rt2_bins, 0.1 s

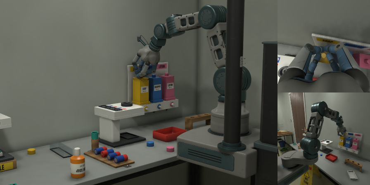R 699 -159 283, 64 -1 -77, -48 -79 -39, 15, tips 0 -9 156, 13 0 157, 0 24 157, -25 0 157. Base. Camera -803 1274 528, 71 -68 -16, -69 -72 -1

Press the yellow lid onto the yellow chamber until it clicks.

0 129 127 127 131 130 128 255 128 128 128 128 128 128 128 128 128 128 128 128 128 128 128
